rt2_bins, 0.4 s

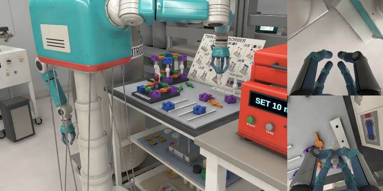R 511 -417 992, 1 0 -100, 13 -99 0, 8, tips 0 -11 121, 11 0 122, 0 10 121, -11 0 121. L 82 341 532, 0 0 -100, 0 -100 0, 20, tips 0 17 123, 17 0 123, 0 -17 123, -17 0 123. Base. Camera -755 -1005 1361, 71 62 -34, 64 -76 -4

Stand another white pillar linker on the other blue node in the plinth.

0 88 186 152 128 128 128 255 128 128 129 128 128 129 128 129 129 128 128 129 128 128 128 128 128 128 215 128 128 128 128 128 128 128 128 128 128 128 128 128 128 128
